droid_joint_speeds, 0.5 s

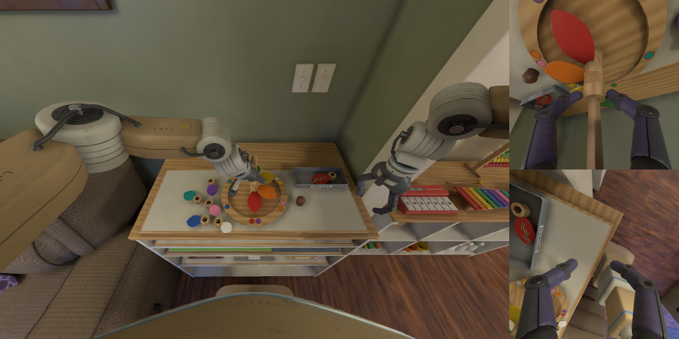R joints 113 48 -125 108 -69 9 -54, 369 -353 175, 0 0 -100, -93 -36 0, 50, tips 0 -34 146, 0 33 147. L joints 88 3 -105 83 -54 -24 47, 487 2 138, 45 -25 -86, 48 88 -1, 36, tips 0 27 146, 0 -26 147. Torso joints 628. Base. Head 0 49. Camera 95 -2 634, 66 0 -75, 0 -100 0

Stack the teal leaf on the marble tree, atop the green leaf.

[0.00, 0.00, 0.00, 0.00, 0.00, 0.00, 0.00, 0.60, 0.000, 0.000, 0.000, 0.000, 0.000, 0.000, 0.05, 0.04, 0.04, 0.10, -0.07, -0.01, 0.07, 0.66, 0.000, -0.002, 0.000, 0.000, 0.002, 0.000, 0.000, 0.000, 0.000, 0.000, 0.00, 0.00]
